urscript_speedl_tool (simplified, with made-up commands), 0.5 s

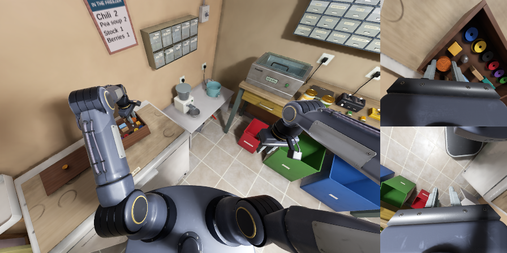R 301 474 234, 0 100 0, -100 0 4, 27. L -381 645 546, 0 100 0, -14 0 -99, 37. Base. Head 2 53. Camera 737, 0 80 60, 100 0 0

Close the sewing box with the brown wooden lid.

right: speedl(in_tool([0.000, 0.000, 0.000, 0.00, 0.00, 0.00]), a=5)
right: rq_move(192)
left: speedl(in_tool([-0.001, -0.002, -0.003, 0.00, 0.00, 0.00]), a=5)
left: rq_move(135)
set_base([0.000, 0.000, 0.000])
set_head([0.00, 0.00])
